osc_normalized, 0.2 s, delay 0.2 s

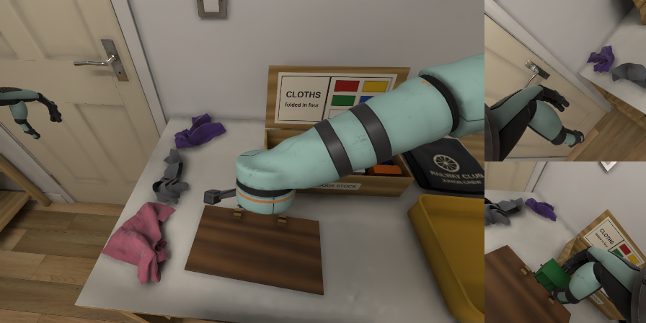R 438 8 163, 0 0 -100, 100 -3 0, 28, tips 11 18 104, 18 58 105, 3 58 106. L 540 509 243, 0 0 -100, -100 7 0, 50, tips 13 -8 105, 18 -70 106, 4 -70 105. Base. Head 5 38. Camera 158 10 566, 68 7 -73, 9 -100 -1

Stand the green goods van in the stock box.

[0.159, -0.180, -0.001, 0.002, 0.006, 0.015, 0.69, 0.000, 0.000, 0.000, 0.000, 0.000, 0.000, 0.000, 0.000, 0.000, 0.000, 0.000, 0.000, 0.000, 0.000, 0.000, -0.24, 0.000, 0.000, 0.000, 0.000, 0.000, 0.000, 0.000, 0.000, 0.000, 0.000, 0.000, 0.000, 0.000, 0.000]
